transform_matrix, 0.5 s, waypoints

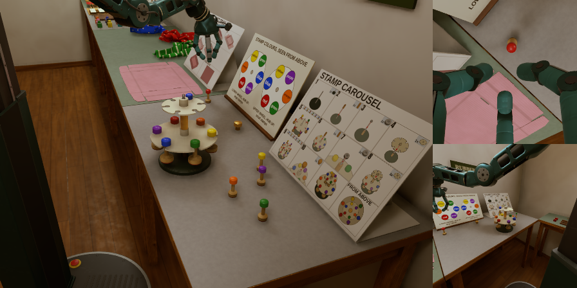R 477 496 1053, 10 6 -99, -82 -56 -12, 31, tips 0 -24 152, 21 12 152, -20 12 152. Base. Camera 452 -903 1451, 4 87 -49, 100 -3 2
matrix: 0.560 -0.823 0.098 0.477 -0.829 -0.556 0.062 0.496 0.004 -0.116 -0.993 1.053; gripper: 0.031; thumb: 0.000 -0.024 0.152; index: 0.021 0.012 0.152; middle: -0.020 0.012 0.152
base: 0.000 0.000 0.000

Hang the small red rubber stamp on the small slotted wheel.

matrix: 0.559 -0.823 0.098 0.477 -0.829 -0.556 0.062 0.496 0.003 -0.116 -0.993 0.944; index: 0.020 0.012 0.152
